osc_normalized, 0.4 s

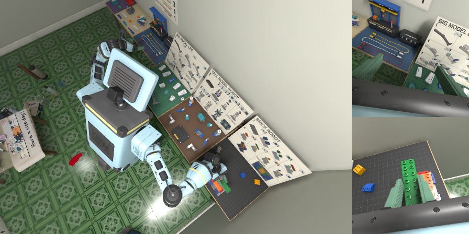R 190 -760 108, -23 -73 -64, -95 30 0, 31. L 555 300 322, 82 -1 -58, -1 -100 0, 110. Base. Camera 52 -530 1223, 25 25 -94, 64 -77 -4

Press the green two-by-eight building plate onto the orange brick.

[-0.014, 0.005, -0.012, 0.000, 0.000, 0.000, 0.98, 0.000, 0.000, 0.000, 0.000, 0.000, 0.000, -1.00, 0.000, 0.000, 0.000]
